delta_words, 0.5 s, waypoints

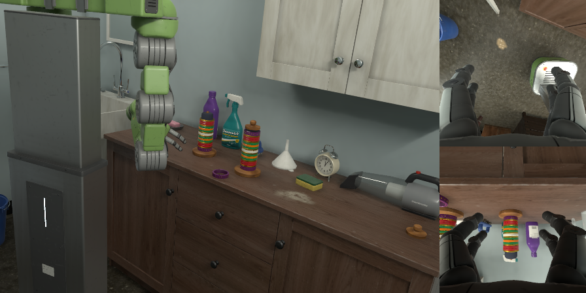R -159 546 1670, 47 64 61, -79 0 61, 101, tips 18 -58 147, 18 58 146, -18 58 146, -18 -58 146. L -693 590 1756, 0 100 0, 92 0 -39, 126, tips 18 74 147, 18 -74 147, -18 -74 147, -18 74 147. Base. Camera 646, 3 31 95, 100 -9 0

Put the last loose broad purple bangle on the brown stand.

R right 4 near 2 tipaway 0 close 1t500500500i500500500m500501500r500500500 L right 3 up 2 near 2 tipaway 0 B501370499
